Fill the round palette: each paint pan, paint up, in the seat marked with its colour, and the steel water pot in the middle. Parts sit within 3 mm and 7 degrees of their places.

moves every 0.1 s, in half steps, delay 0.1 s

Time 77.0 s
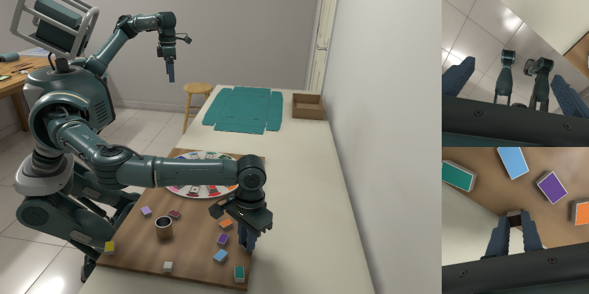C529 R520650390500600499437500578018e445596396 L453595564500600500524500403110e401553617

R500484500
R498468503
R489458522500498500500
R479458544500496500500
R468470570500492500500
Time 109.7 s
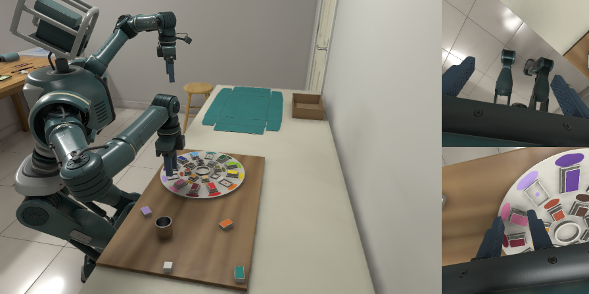C529 R466637447500600500515500599034e428596384 L453595564500600500524500403110e401553617

R512500386499496502500
R512500386500496500500
R510500388500496500500
R510500388498496499500
R510500388498496499500
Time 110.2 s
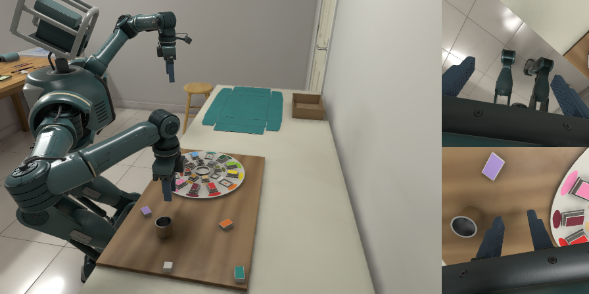C529 R469637418499600500511500599034e408595377 L453595564500600500524500403110e401553617

R512500386498496499500e455502491
R512502386500494500500e467504494
R510506388e476504496
R510514392498496499500
R511522398498496499500
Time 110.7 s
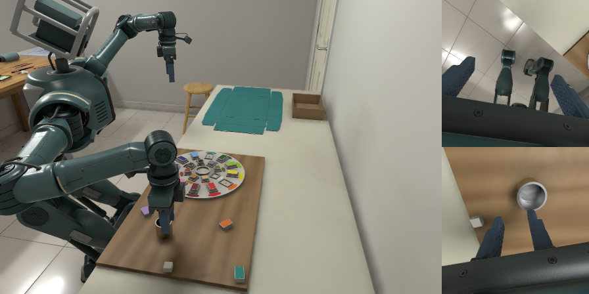C529 R472638389499600500508500600034e400595375 L453595564500600500523500403110e401552617

R509530411498496499500
R506536436
R505532462
R503516485
hold
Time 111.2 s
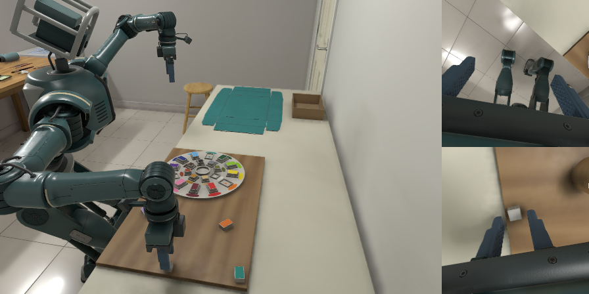C529 R474645374500600500506500600034e399595375 L453595564500600500524500403110e401552617

hold
R500500500
R500506500
R500518500
R500524500500498500492
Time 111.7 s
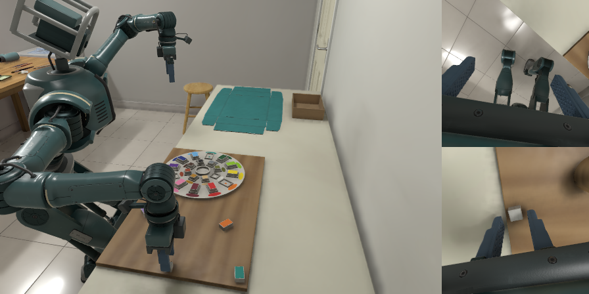C529 R474646374500600500506500600034e399595375 L453595564500600500524500403110e401552617

R500520500
R500512500500500500500
hold
hold
R500500500500500500488
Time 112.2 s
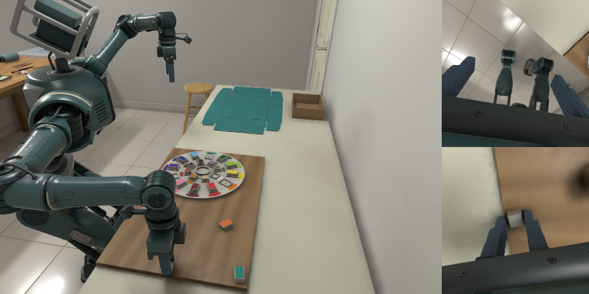C529 R474649374500600500505500600026e399595375 L453595564500600500524500403110e401552617

hold
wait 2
R500498500
R500484500
R502468504
R507458522500492500500
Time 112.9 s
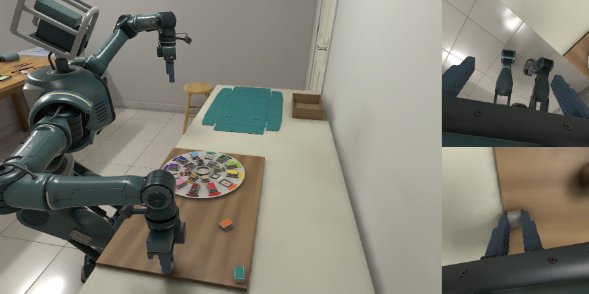C529 R474648374500600500505500600018e399595375 L453595564500600500524500403110e401552617

R514458546500484500500
R522470574500476500500
R526482592499470502500
R528494600499468502500
R529498601502468501500
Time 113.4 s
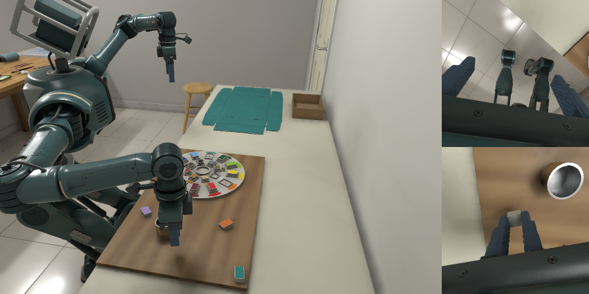C529 R478640388500600499490501599018e404595376 L453595564500600500524500403110e401552617

R528500600502468501500
R528500600500468500500
R529500601501466498500
R528500600503466500500
R528502600502468501500e569498531 Le500500500
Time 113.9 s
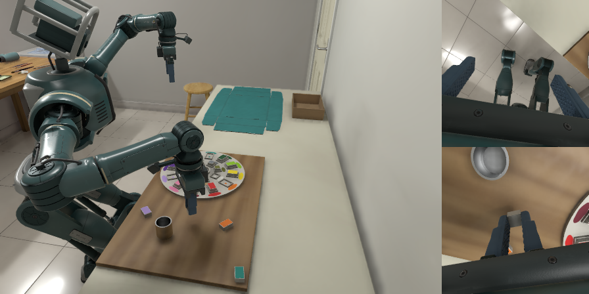C529 R486639417500600499458501591018e423597381 L453595564500600500524500403110e401552617

R528502600500468500500
R530498599500466500500
R529500601500466500500
R529504601500468500500
R529506598501468498500
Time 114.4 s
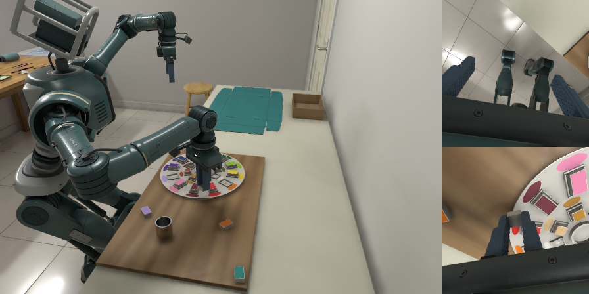C529 R492640440499600499436500576018e438596390 L453595564500600500524500403110e401552617

R526512592501470498500
R524516585500472500500
R519522567500478500500
R512522545500484500500
R507514522
